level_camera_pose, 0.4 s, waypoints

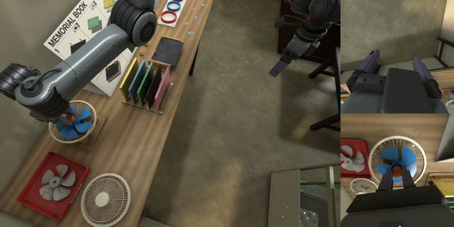R -345 533 220, 0 100 0, 14 0 99, 27. L 407 471 410, 0 100 0, -65 0 -76, 94. Base. Camera 1490, 1 91 41, 100 -1 0
R414633305500600500514500599027 L602618353500600500435500424094 B500500500

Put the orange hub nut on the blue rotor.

R414633305500600500519500598000
